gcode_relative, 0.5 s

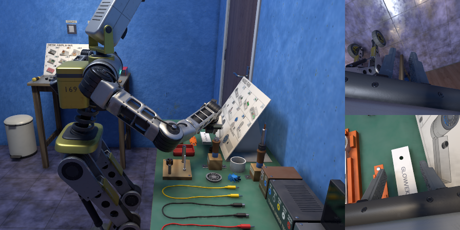R 496 35 46, 6 68 -73, 100 -8 0, 64. L -118 534 113, 0 0 -100, 65 76 0, 27. Base. Camera 217 -1203 570, 9 94 -33, 100 -9 2

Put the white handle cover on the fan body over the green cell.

T1 G91 G1 X0.5 Y6.5 Z-23.2 A0.0 B0.0 C0.5 S53.1
